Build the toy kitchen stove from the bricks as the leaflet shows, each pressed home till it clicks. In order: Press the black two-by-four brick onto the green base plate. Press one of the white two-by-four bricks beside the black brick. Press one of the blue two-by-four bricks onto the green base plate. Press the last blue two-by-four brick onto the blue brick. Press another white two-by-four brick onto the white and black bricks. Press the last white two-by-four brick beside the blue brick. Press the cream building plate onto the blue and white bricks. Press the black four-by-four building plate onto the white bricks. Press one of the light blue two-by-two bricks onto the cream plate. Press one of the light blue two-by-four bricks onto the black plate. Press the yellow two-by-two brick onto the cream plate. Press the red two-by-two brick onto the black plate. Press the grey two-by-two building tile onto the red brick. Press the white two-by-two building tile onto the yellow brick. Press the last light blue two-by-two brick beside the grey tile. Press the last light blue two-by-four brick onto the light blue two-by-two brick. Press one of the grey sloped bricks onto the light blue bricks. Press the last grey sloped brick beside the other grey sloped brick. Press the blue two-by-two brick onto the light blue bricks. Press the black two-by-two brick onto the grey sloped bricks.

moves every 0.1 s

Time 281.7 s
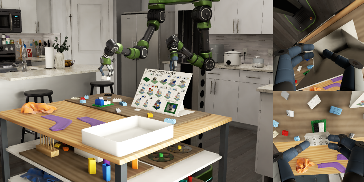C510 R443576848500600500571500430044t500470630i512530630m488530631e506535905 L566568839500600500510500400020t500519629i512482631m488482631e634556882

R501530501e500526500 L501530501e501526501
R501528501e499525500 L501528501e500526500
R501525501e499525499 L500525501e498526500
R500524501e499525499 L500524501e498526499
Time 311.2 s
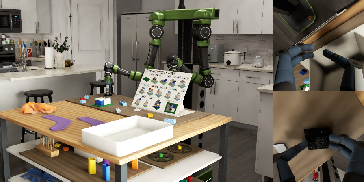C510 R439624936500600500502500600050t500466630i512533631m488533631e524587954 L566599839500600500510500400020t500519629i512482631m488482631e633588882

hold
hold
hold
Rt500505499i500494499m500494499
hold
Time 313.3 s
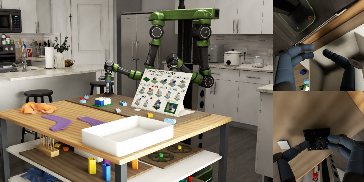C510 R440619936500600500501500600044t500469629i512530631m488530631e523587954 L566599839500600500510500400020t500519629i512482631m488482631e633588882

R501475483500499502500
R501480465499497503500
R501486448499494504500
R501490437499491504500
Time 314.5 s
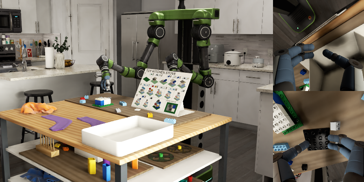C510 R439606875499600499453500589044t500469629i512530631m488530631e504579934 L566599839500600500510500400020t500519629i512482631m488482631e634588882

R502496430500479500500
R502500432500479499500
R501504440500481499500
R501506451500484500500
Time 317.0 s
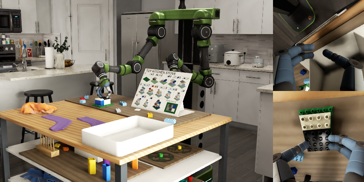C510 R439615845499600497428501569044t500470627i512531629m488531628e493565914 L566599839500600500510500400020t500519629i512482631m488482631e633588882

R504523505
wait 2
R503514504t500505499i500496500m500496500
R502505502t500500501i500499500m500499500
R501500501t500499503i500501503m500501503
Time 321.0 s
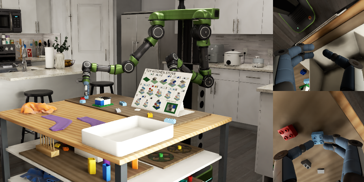C510 R398621905500600500493500600020t500481629i512518631m488518631e481566941 L565599839500600500510500400020t500519629i512482631m488482631e634588882

hold
R501501500
hold
Rt500504500i500495500m500496500
Rt500505500m500495500
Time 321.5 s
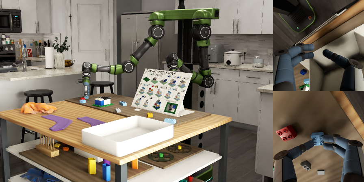C510 R398622905500600500493500600019t500481629i512517631m488518631e481566941 L565599839500600500510500400020t500519629i512482631m488482631e634588882

Ri500495500m500495500
Rt500505500i500494500m500495500
Rt500503498i500497498m500498498
Rt500506496i500495497m500496497
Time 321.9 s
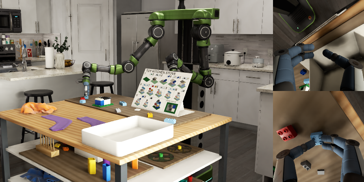C510 R398622905500600500493500600014t500484631i512514632m488515632e481566941 L566599839500600500510500400020t500519629i512482631m488482631e634588882

Rt500509494i500493495m500494496
hold
Rm500493497
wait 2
R502496500
R502493500
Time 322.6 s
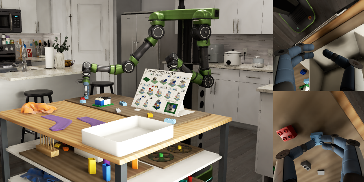C510 R398622905500600500493500600014t500484630i512515631m488515631e481566941 L565599839500600500510500400020t500519629i512482631m488482631e634588882

R502489500
R501485500
R501479500
R502473498
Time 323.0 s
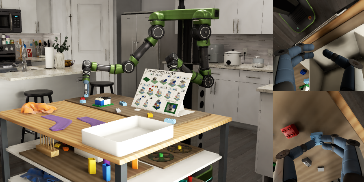C510 R398617905500600500493500600014t500484630i512515631m488515631e481566941 L565599839500600500510500400020t500519629i512482631m488482631e634588882

R509471486500496500500
R517473470500491500500
R525478454500486500500
R530483443500483500500
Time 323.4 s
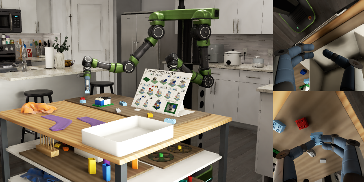C510 R402609897499600500485500599014t500484630i512515631m488515631e482566937 L565599839500600500510500400020t500519629i512482631m488482631e634588882

R534485438500481499500
R534486437500481499500
R535487437500481500500
R534487437500481500500
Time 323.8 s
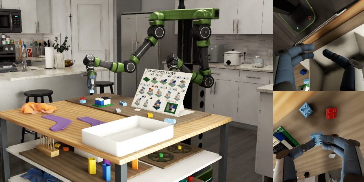C510 R413604875500600500463500593014t500484630i512515631m488515631e484564927 L565599839500600500510500400020t500519629i512482631m488482631e634588882

R534488437499480500500
R534489437499480499500
R535493436499480499500
R534497437500481500500
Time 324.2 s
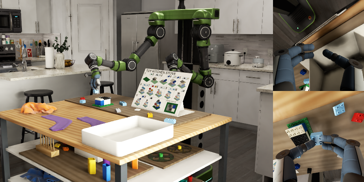C510 R424601853500600500442500582014t500484630i512515631m488515631e484559915 L566599839500600500510500400020t500519629i512482631m488482631e634588882

R530503445500484500500
R525506456500487500500
R517507471499491500500
R510505483499494500500
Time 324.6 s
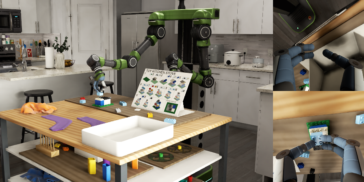C510 R433602836500600501429500571014t500484630i512515631m488515631e485552905 L566599839500600500510500400020t500519629i512482631m488482631e634588882

R505503493
hold
hold
hold
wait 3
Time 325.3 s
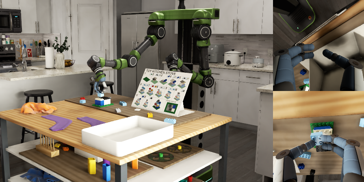C510 R434603834500600500428500569014t500484630i512515631m488515631e485551904 L566599839500600500510500400020t500519629i512482631m488482631e634588882

R501498502
hold
hold
hold
R501505502500503500500
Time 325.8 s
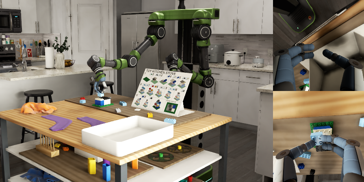C510 R434603834500600500428500569014t500484630i512515631m488515631e485551904 L566599839500600500510500400020t500519629i512482631m488482631e634588882

R501510503499506500500
R501513503499506500500
R501512502
R501508501
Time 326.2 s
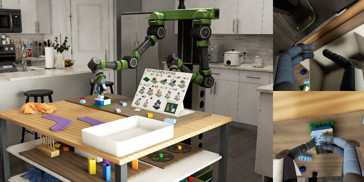C510 R434608834500600499432501573014t500484630i512515631m488515631e486553905 L566599839500600500510500400020t500519629i512482631m488482631e634588882

R501506501
R501505501
R501506502
R502509502
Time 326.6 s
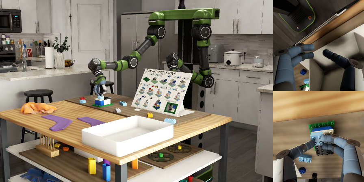C510 R434609834500600499432501573014t500484629i512515631m488515631e486553905 L566599839500600500510500400020t500519629i512482631m488482631e634588882

R502511502
R502511502
R502510503
hold
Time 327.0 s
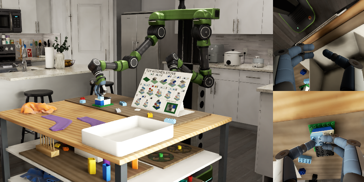C510 R434610834500600498432501573014t500484629i512515630m488516631e486554905 L566599839500600500510500400020t500519629i512482631m488482631e634588882

hold
R502506502t500507497i500494498m500494497
R501502502t500502499i500498499m500498499
R501500501t500499500i500501500m500501500
R501497501t500498500i500502500m500502500
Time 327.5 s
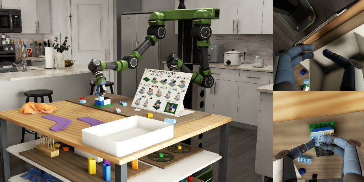C510 R434610834500600499432501573015t500483628i512515630m488516631e486553905 L566599839500600500510500400020t500519629i512482631m488482631e634588882

R501494501t500498500m500503500
R501490501
R501483501i500502500
R503478503500501500500t500499501
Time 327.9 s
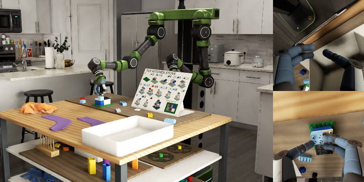C510 R434607834500600499432501573019t500481628i512517630m488518631e486554905 L566599839500600500510500400020t500519629i512482631m488482631e634588882

R514477513500505500500i500502501
R527482526500510500500
R541492539500514500500
R550498547500517500500
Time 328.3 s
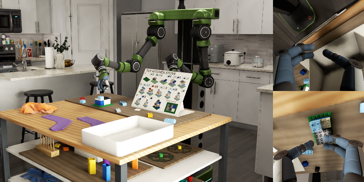C510 R441601841500600499439501579021t500481629i512518631m488518631e493564912 L566599839500600500510500400020t500519629i512482631m488482631e634588882

R554504551501519499500
R556506552501519499500
R555508552501519499500
R555509552501519499500
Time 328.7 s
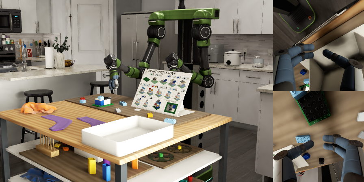C510 R459603858500600499458501591021t500481629i512518631m488518631e511580928 L566599839500600500510500400020t500519629i512482631m488482631e634588882

R555508552501520499500
R555508552501520499500
R554508551501519500500
R554508551501519500500
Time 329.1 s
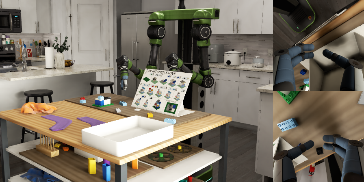C510 R478606875500600499480501598021t500481629i512518631m488518631e532588945 L566599839500600500510500400020t500519629i512482631m488482631e633588882

R554507551501519500500
R553507550500519499500
R547506545500516499500
R539504537500513500500
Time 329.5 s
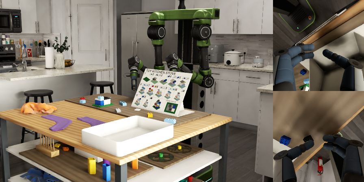C510 R496608892500600500502500600021t500481629i512518631m488518631e552588965 L566599839500600500510500400020t500519629i512482631m488482631e633588882

R526502525500509500500
R516501516501506500500
hold
R503501503
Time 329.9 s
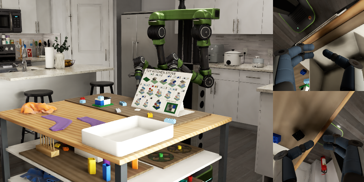C510 R503609899500600500511500599021t500481629i512518631m488518631e561585974 L566599839500600500510500400020t500519629i512482631m488482631e633588882

R501500500500500500500
hold
hold
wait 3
R500501500
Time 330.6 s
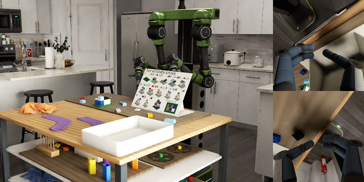C510 R503609899500600500511500599021t500481629i512518631m488518631e561585974 L566599839500600500510500400020t500519629i512482631m488482631e633588882

hold
hold
hold
hold
B500504500
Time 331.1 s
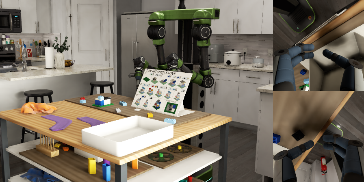C510 R503609899500600500511500599021t500481629i512518631m488518631e561585974 L566599839500600500510500400020t500519629i512482631m488482631e633588882

B500512500
B500523500
B500532500
B500540500
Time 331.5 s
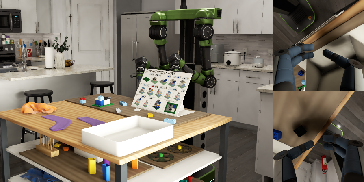C510 R509609894501600500511500599021t500481629i512518631m488518631e566585968 L571599834500600500510500400020t500519629i512482631m488482631e639588876

B499547501
B499554501
B499560501
B500564500
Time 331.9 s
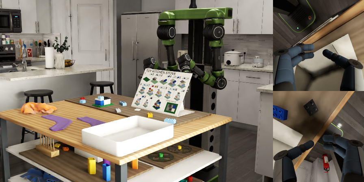C510 R525609878500600500511500599021t500481629i512518631m488518631e582585953 L588599819500600500510500401020t500519629i512482631m488482631e655588861

B500567501
B500570501
B499571501
B499570500
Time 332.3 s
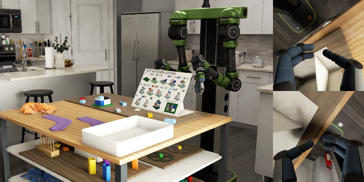C510 R546609857500600500510500599021t500481629i512518631m488518631e603585933 L609599798500600500510500401020t500519629i512482631m488482631e677588841

B499568501
B500566501
B500562501
B500557500
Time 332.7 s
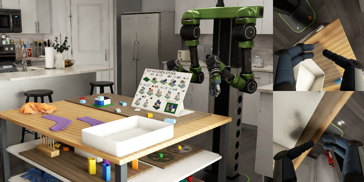C510 R567609838500600500510500599021t500481629i512518631m488518631e624585913 L630599778500600500511500401020t500519629i512482631m488482631e697588822

B500550500
B500543500
B499535501
B499526500
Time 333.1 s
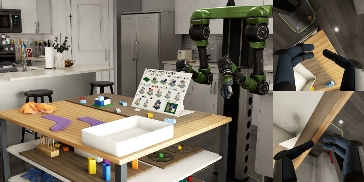C510 R581609824500600500510500599021t500481629i512518631m488518631e637585900 L644599765500600500511500401020t500519629i512482631m488482631e711588809

B500517500
B500508500
hold
hold
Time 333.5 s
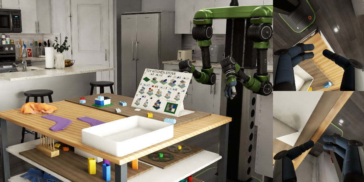C510 R584609821500600500510500599021t500481629i512518631m488518631e641585897 L647599762500600500511500401020t500519629i512482631m488482631e714588805

hold
hold
hold
L492502494500503501500
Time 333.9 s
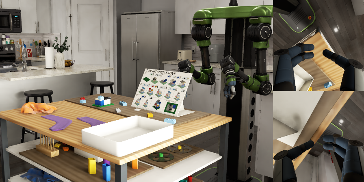C510 R584609822500600500510500599021t500481629i512518631m488518631e641585897 L647599763500600500511500401020t500519629i512482631m488482631e714588806

L480504489499505501500
L462506482499509502500
L450507477499511502500
L442506473500512501500
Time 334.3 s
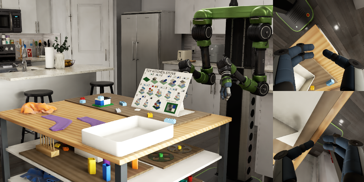C510 R584609822500600500510500599021t500481629i512518631m488518631e641585897 L636601757498600500502500400020t500519629i512482631m488482631e706589803

L440505472500512500500
L439504473500511500500
L439504473501511500500
L439504474501511501500
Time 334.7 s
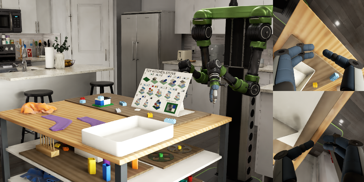C510 R584609822500600500510500599021t500481629i512518631m488518631e641585897 L615603748499600501488500401020t500519629i512482631m488482631e688588795

L439504474501511501500
L439505475500510501500
L439505476499510500500
L439506476499510500500
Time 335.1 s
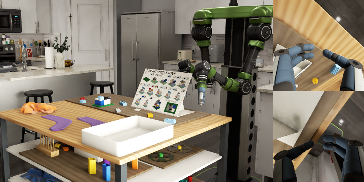C510 R584609822500600500510500599021t500481629i512518631m488518631e641585897 L594605739500600502476502403020t500519629i512482631m488482631e671583787

L438507477499510500500
L438507477499510501500
L438508477499510501500
L438507477499511501500
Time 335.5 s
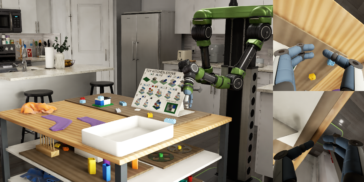C510 R584609822500600500510500599021t500481629i512518631m488518631e641585898 L572608731501600501465501406020t500519629i512482631m488482631e654574781

L440507478499510501500
L447506481499509501500
L457505484499507501500
L470503489499505501500
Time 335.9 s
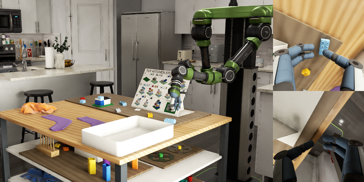C510 R584609822500600500510500599021t500481629i512518631m488518631e641585898 L553610724501600501455501411020t500519629i512482631m488482631e639561774

L482502494
L492501498500502501500
hold
hold
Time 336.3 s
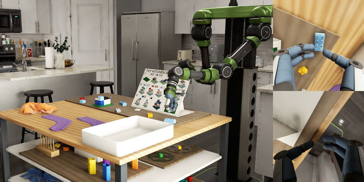C510 R584609822500600500510500599021t500481629i512518631m488518631e641585898 L548611723501600500452501412020t500519629i512482631m488482631e635556772

hold
L501509501499499501500
L500519501
L501525501
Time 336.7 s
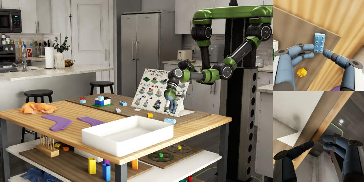C510 R584609822500600500510500599021t500481629i512518631m488518631e641585898 L547615723500600500453500412020t500519629i512482631m488482631e636556773

L501524501
L501518501
L501513501
L501507500
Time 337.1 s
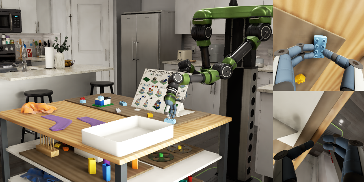C510 R584609822500600500510500599021t500481629i512518631m488518631e641585898 L547621723500600500452500412020t500519629i512482631m488482631e635555773

hold
hold
hold
Lt500496501i500505500m500504500
Lm500505500
